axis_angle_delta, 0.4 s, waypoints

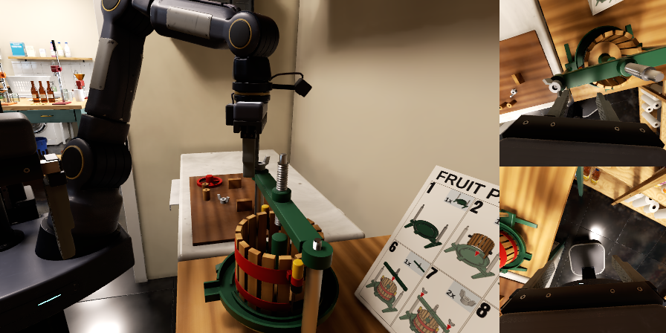R 445 26 279, 0 0 -100, 0 -100 0, 110. L 349 403 262, 0 0 -100, 66 -75 0, 52. Base. Camera 731 68 436, -71 62 -33, 65 76 1

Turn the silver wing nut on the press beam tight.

right position: 0.0 0.0 0.0; rotation: 0.56 -0.83 0.05 0.1
left position: -1.9 4.7 0.0; rotation: 0.00 -0.01 1.00 16.7; gripper: 5.2
base: 0.0 0.0 0.0
